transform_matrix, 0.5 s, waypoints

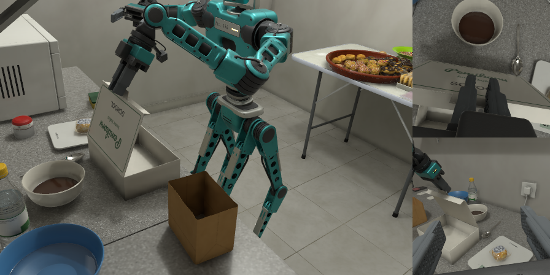R 438 -119 336, 76 65 -7, 65 -75 13, 94. L 636 250 260, 56 2 -83, 4 -100 0, 16. Camera 975 1134 647, -51 -71 -49, -83 56 5
right matrix: -0.032 0.650 0.759 0.438 0.143 -0.749 0.647 -0.119 0.989 0.130 -0.069 0.336; gripper: 0.094
left matrix: 0.825 0.038 0.564 0.636 0.031 -0.999 0.022 0.250 0.564 -0.001 -0.825 0.260; gripper: 0.016

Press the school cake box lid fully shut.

right matrix: -0.031 0.650 0.759 0.438 0.144 -0.749 0.647 -0.119 0.989 0.129 -0.070 0.336
left matrix: 0.927 0.037 0.372 0.557 0.035 -0.999 0.012 0.250 0.373 0.002 -0.928 0.181; gripper: 0.015
